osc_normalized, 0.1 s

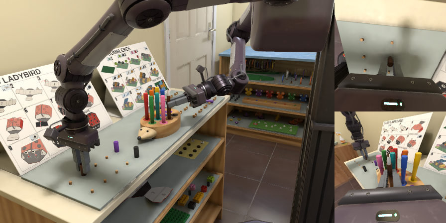R 409 -16 115, 81 54 -23, 55 -83 0, 13. L 562 335 33, 0 -1 -100, 98 -20 0, 15. Base. Camera 108 920 468, 29 -88 -36, -95 -30 -3

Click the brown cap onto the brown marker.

[0.000, 0.000, 0.000, 0.000, 0.000, 0.000, 1.00, 0.000, 0.000, 0.000, 0.000, 0.000, 0.000, 1.00, 0.000, 0.000, 0.000]
